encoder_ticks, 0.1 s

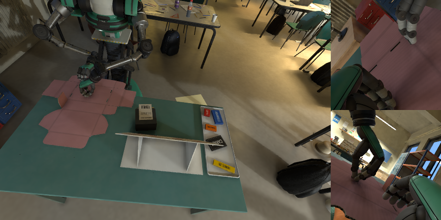R joints 59 38 -114 117 -44 -94 119, 429 -66 783, 72 6 -69, 69 -9 72, 60, tips 15 9 124, 21 84 125, 4 84 125, -13 85 122, -28 87 109. L joints 65 24 -66 75 82 -58 -56, 561 0 798, 17 -1 -98, -1 100 -1, 0, tips 13 -40 123, 21 -49 124, 4 -50 125, -12 -51 122, -28 -53 109. Torso joints 231. Base. Camera 1220 448 1557, -62 6 -78, -7 99 13
2720,2477,753,3377,1544,973,3400,60,15,9,124,21,84,125,4,84,125,-13,85,122,-28,87,109,2784,2324,1299,2899,2983,1384,1415,0,13,-40,123,21,-49,124,4,-50,125,-12,-51,122,-28,-53,109,231,0,0,2048

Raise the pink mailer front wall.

2760,2506,771,3455,1605,973,3356,60,15,9,124,21,84,125,4,84,125,-13,84,122,-28,87,109,2777,2323,1293,2893,2979,1387,1411,0,13,-42,122,23,-53,126,4,-49,124,-12,-50,122,-28,-53,109,231,0,0,2048
